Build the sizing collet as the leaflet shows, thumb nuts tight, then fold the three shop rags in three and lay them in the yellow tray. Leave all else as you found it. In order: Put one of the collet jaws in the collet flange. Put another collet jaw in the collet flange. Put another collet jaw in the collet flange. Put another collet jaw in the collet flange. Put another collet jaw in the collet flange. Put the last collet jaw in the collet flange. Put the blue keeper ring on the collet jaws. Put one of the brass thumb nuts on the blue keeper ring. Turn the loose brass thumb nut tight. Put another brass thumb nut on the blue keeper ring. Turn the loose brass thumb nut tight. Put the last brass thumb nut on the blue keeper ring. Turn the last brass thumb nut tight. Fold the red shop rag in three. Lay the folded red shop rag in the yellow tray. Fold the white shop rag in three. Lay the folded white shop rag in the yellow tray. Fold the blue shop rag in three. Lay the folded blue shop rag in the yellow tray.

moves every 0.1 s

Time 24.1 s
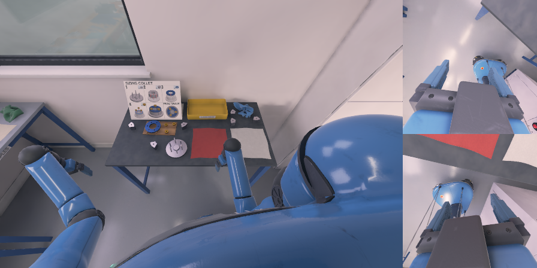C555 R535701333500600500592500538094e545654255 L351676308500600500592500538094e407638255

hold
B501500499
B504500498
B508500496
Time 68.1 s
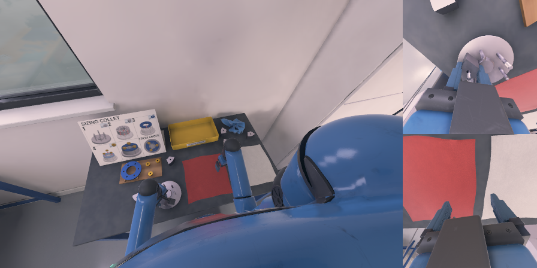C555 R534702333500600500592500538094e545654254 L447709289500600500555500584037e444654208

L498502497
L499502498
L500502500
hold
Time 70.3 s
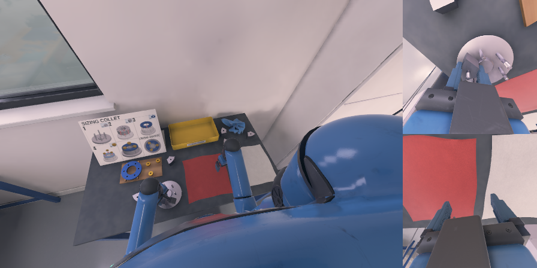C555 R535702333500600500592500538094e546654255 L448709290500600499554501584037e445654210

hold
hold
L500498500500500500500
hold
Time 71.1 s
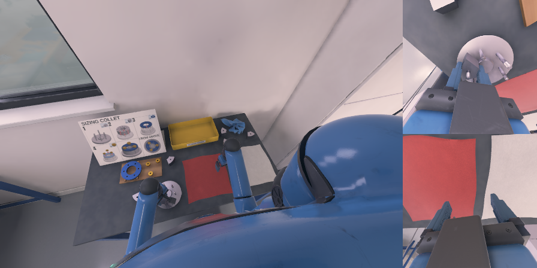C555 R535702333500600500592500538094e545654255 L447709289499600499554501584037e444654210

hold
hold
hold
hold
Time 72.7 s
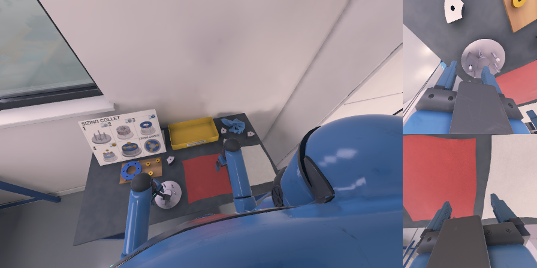C555 R534702333500600500592500538094e545654255 L441696290500600500554501584060e445654212

L461497504501501500500
L460500504
L460501504500500500500
L461504504
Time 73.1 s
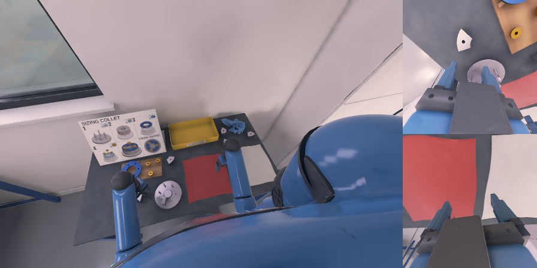C555 R535702333500600500592500538094e546654255 L424696292501600500555499584060e446654216

L466512504
L473519504
L484519502
L493513501
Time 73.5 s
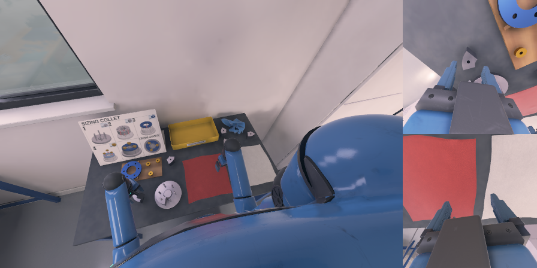C555 R535702333500600500592500538094e546654255 L414703293501600500555500584060e445654220

L498506500
hold
L500500500
hold
hold
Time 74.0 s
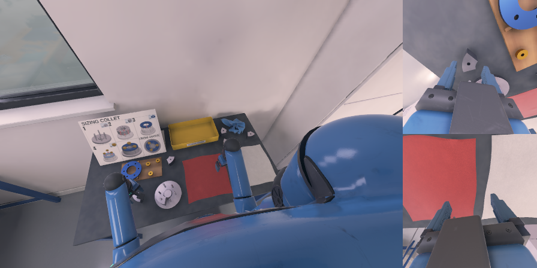C555 R535702333500600500592500538094e545654255 L413704293500600500555500584060e445654220

hold
L500501500
L500503500
L500505500500501500500
L500505500
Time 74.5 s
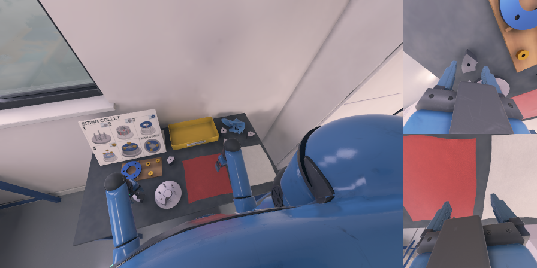C555 R535702333500600500592500538094e545654255 L413706293500600500555500583060e445654220

L500505500
L500506500
L500506500
L500505499
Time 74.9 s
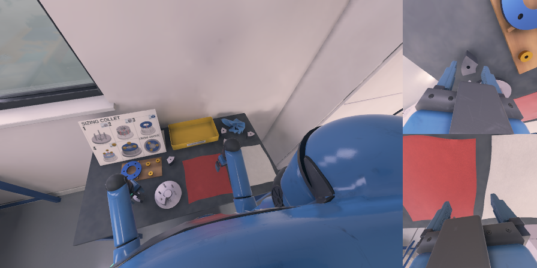C555 R535702333500600500592500538094e545654255 L413708293500600500556500583060e445654220

L500505499
L500505500
L500505500
L499505500
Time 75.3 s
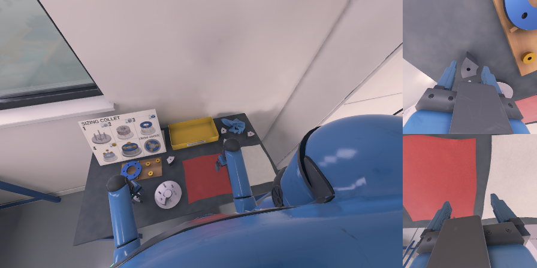C555 R535702333500600500592500538094e545654255 L413711293500600500556500583060e445654220

L499505500
L500504500
hold
hold
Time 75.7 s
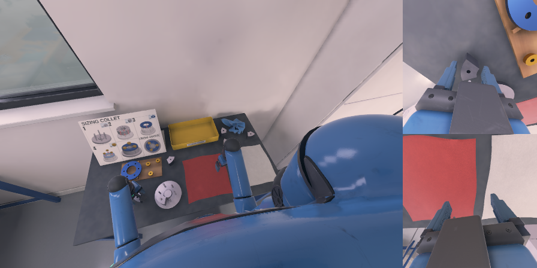C555 R535702333500600500592500538094e545654255 L413712293500600500556500583060e445654220

hold
L500499500500500500460
L500500500500500500460
L500500500500500500460
hold
L500499500500500500460
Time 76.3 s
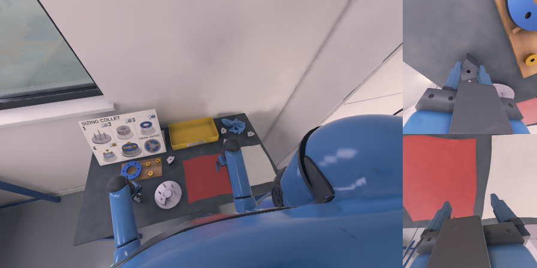C555 R535702333500600500592500538094e545654255 L413712293500600500556500583040e445654220

L500500500500500500460
hold
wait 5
L500493500500499500500
L500485499500497500500
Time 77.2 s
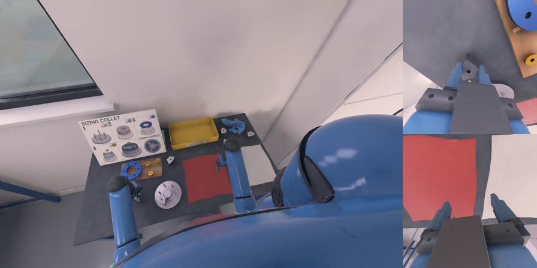C555 R535702333500600500592500538094e545654255 L413712293500600500555500583037e445654220

L501471499500494500500
L503460498500492500500
L509461495500490500500
L516468492500487500500
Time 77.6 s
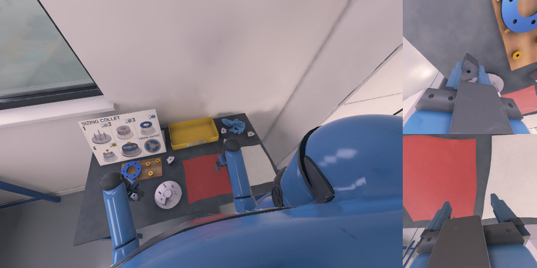C555 R535702333500600500592500538094e546654255 L415697292500600500545500589037e445654219

L521480490500485500500
L524490489500485500500
L527495488500485500500
L528497488500484499500
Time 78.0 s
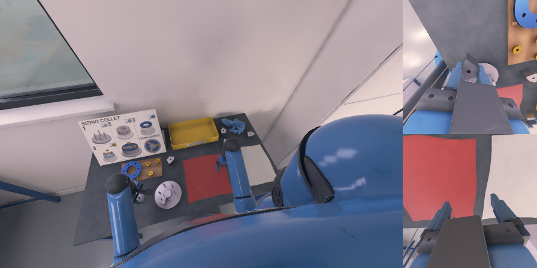C555 R535702333500600500592500538094e546654255 L426692287499600500523500597037e447654213

L529497488500484499500
L529497488500485500500
L529497489500485500500
L528498491500484499500
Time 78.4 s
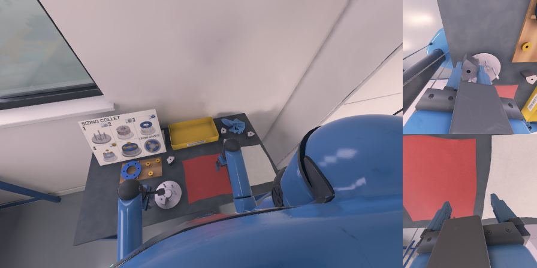C555 R535702333500600500592500538094e545654255 L438691282500600500499500600037e446653205

L526498496500484499500
L525498502500484500500
L523498509500484500500
L521499514500485500500
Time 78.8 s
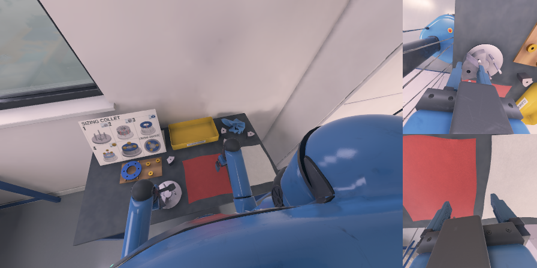C555 R535702333500600500592500538094e546654255 L448691282500600500477500597037e444653206

L520500517500485499500
L519501516500485499500
L512505510500491500500
L505508504500497500500
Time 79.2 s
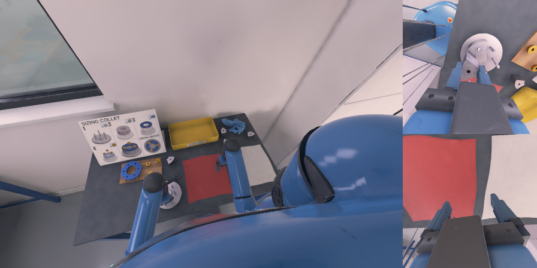C555 R535702333500600500592500538094e545654255 L457692289500600500456500590037e444654213

L501505500
hold
hold
hold
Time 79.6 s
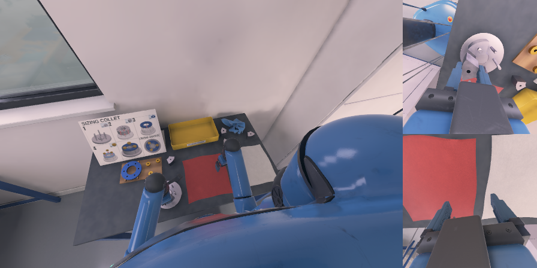C555 R535702333500600500592500538094e546654255 L457694289500600500455500589037e444654213

hold
L500501500500499500500
L500503500
L500503500
L500503500
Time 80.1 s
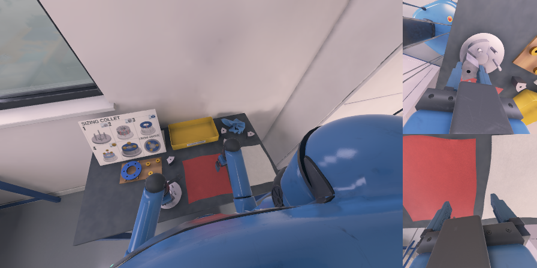C555 R535702333500600500592500538094e545654255 L457695289500600500455500589037e443654212

L500504500
L500504500
L500503500
L500503500
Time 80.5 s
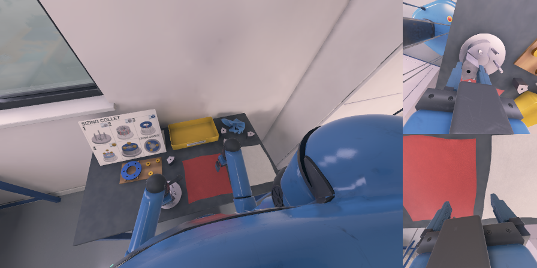C555 R535702333500600500592500538094e545654255 L457698289500600500455500589037e443654212

L500503500
L500503500
L500503500
L501504500
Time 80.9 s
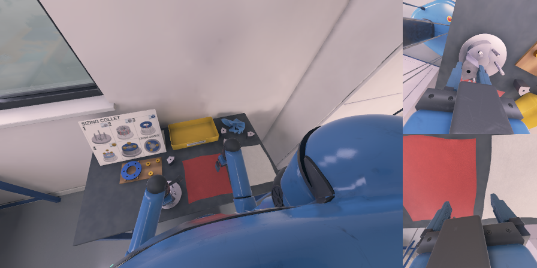C555 R535702333500600500592500538094e545654255 L457700289500600500455500589037e443654212

L501504500
L500503500
L500503500
L500503500
